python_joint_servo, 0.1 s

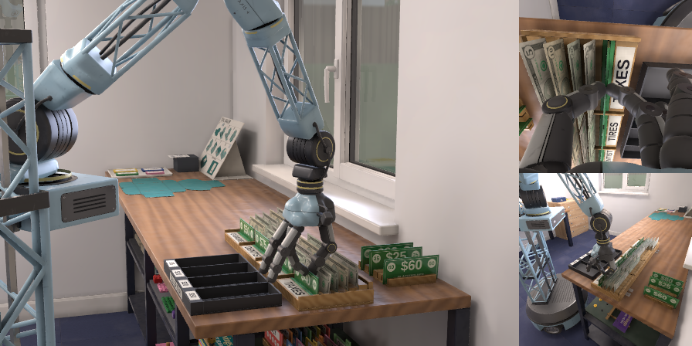R joints 65 45 29 116 -37 29 -154, 503 -381 79, 4 3 -100, -81 59 -1, 0, tips 0 -11 175, 30 98 175, 0 10 177, -30 98 176. Torso joints 517. Base. Camera -819 -1223 539, 79 59 -15, 60 -80 0
arm.servo_j([1.140, 0.777, 0.503, 2.018, -0.652, 0.499, -2.684])
arm.gripper.move(0.000)
arm.move_thumb(0.000, -0.011, 0.175)
arm.move_index(0.030, 0.098, 0.175)
arm.move_middle(0.000, 0.010, 0.177)
arm.move_ring(-0.030, 0.098, 0.176)
torso.move(0.517)
base.move(0.000, 0.000, 0.000)

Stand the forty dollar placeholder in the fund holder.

arm.servo_j([1.140, 0.776, 0.504, 2.018, -0.651, 0.500, -2.685])
arm.move_thumb(0.000, -0.012, 0.175)
arm.move_middle(0.000, 0.011, 0.177)
arm.move_ring(-0.030, 0.098, 0.177)
